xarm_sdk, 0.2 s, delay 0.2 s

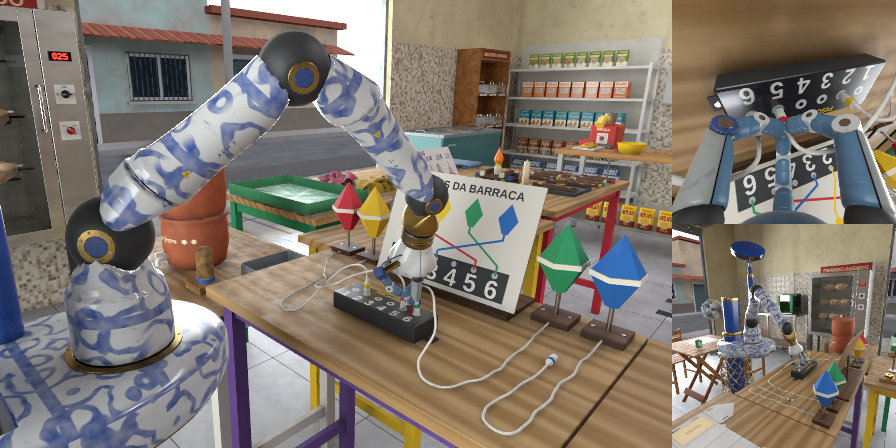R 567 -138 871, 23 31 -92, 53 76 38, 3, tips 0 -7 130, 9 5 132, -10 5 132. Base. Camera -176 -659 1278, 69 67 -27, 70 -72 1
arm.set_servo_cartesian([566.7, -137.7, 870.8, 157.5, 0.7, 145.0])
arm.set_gripper_position(16)
arm.move_thumb(0.0, -6.7, 130.3)
arm.move_index(9.3, 4.8, 132.1)
arm.move_middle(-9.7, 4.7, 132.2)
base.move(0.0, 0.0, 0.0)

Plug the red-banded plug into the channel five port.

arm.set_servo_cartesian([566.5, -137.8, 859.7, 157.6, 0.5, 145.0])
arm.set_gripper_position(0)
arm.move_thumb(0.0, -6.3, 130.2)
arm.move_index(3.3, 2.1, 128.9)
arm.move_middle(-3.3, 1.4, 128.6)
